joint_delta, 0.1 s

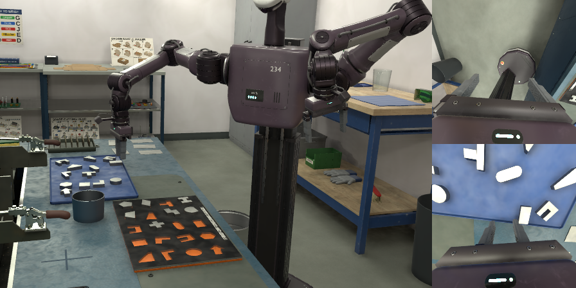R joints 81 132 -104 113 -69 -2 -71, 132 -564 63, 0 0 -100, -62 -78 0, 39. L joints 166 46 -142 140 -73 51 -155, 267 235 281, -25 8 -96, 64 -73 -23, 110. Torso joints 676. Base. Camera 1763 434 621, -91 -34 -26, -36 93 4

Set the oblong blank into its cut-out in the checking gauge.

R495521478436525523492500 L498499500499501498500500 T501 B500500500
